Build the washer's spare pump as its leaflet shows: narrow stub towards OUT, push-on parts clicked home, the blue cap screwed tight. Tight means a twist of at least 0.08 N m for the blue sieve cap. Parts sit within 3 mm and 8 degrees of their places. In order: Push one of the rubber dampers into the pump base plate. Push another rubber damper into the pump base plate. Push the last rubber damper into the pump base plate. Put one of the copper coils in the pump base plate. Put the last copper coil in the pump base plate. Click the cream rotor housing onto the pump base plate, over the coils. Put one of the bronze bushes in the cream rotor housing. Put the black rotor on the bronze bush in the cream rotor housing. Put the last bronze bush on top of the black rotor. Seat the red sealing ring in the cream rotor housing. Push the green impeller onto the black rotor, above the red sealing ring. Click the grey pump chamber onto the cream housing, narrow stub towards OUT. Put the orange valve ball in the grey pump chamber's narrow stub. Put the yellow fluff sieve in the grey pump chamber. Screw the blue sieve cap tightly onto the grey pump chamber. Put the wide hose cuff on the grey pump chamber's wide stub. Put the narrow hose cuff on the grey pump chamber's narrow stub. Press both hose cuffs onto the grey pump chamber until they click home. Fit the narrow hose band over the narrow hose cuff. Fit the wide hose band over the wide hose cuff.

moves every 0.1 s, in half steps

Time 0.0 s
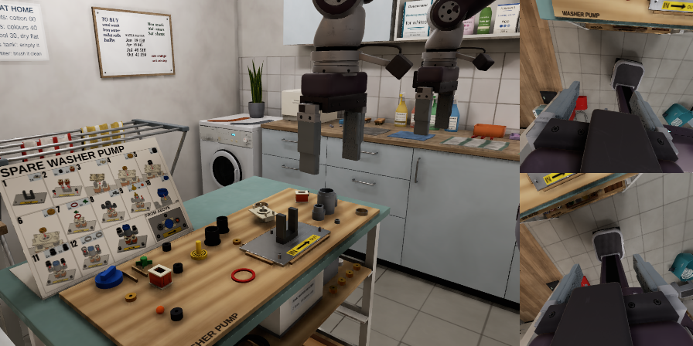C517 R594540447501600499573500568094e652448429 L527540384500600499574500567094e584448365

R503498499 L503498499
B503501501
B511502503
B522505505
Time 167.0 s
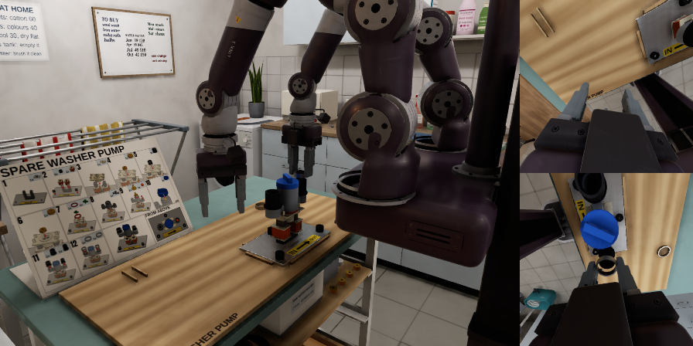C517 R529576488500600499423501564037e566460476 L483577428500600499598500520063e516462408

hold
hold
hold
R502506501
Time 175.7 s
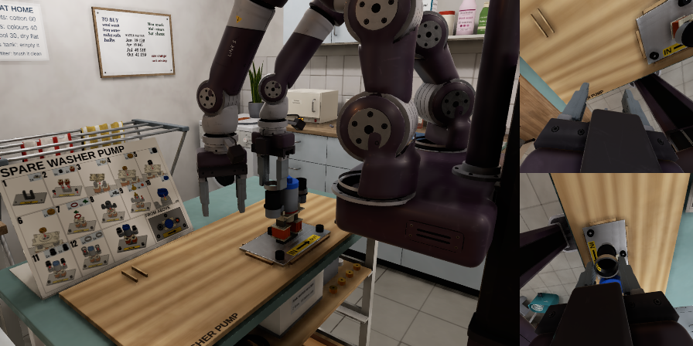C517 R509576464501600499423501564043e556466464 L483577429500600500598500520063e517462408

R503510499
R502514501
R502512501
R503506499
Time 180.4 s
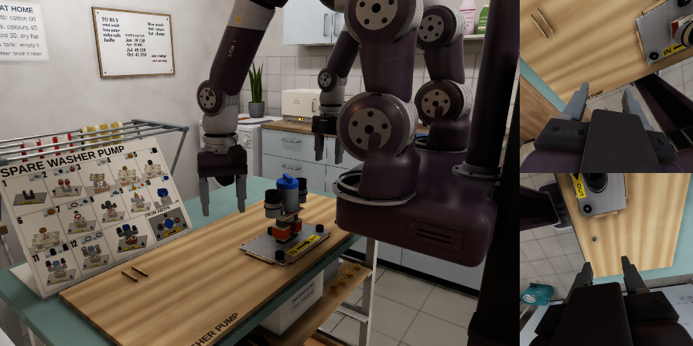C517 R554575515500600498423501564054e581458489 L483577429500600500598500520063e517462408

R533514535
R517506514
hold
hold
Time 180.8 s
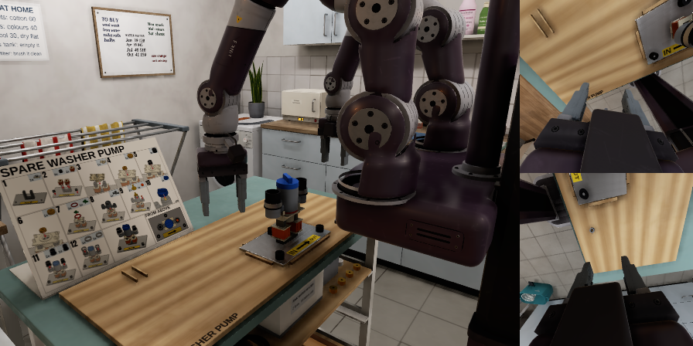C517 R558577519500600499423501564054e582459492 L483577429500600499598500520063e517462408

hold
hold
hold
hold
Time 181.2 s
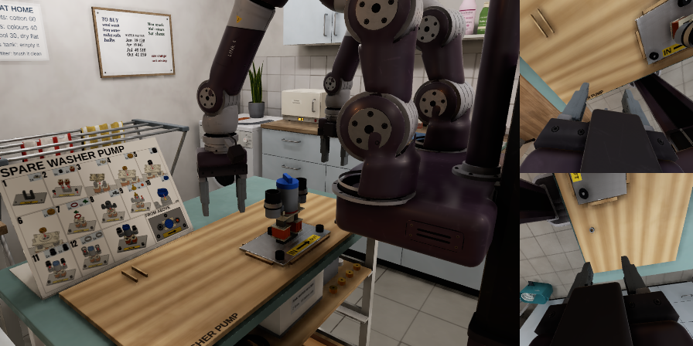C517 R558577519500600499423501564054e582459492 L483577429500600499598500520063e517462408

hold
hold
hold
hold
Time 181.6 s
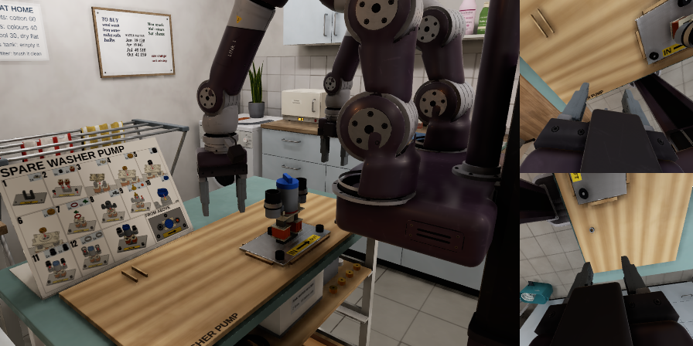C517 R558577519500600499423501564054e582459492 L483577429500600499598500520063e517462408

hold
hold
hold
hold
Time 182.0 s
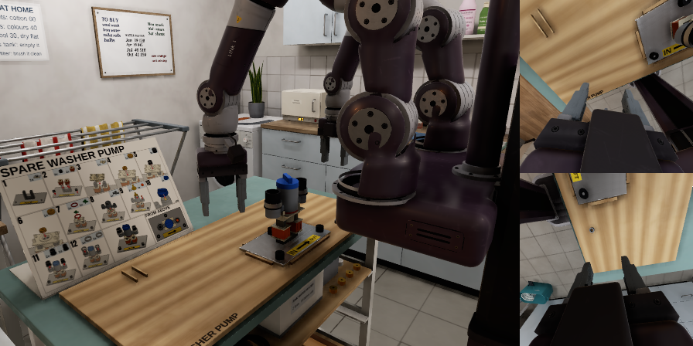C517 R558577519500600499423501564054e582459492 L483577429500600499598500520063e517462408

done
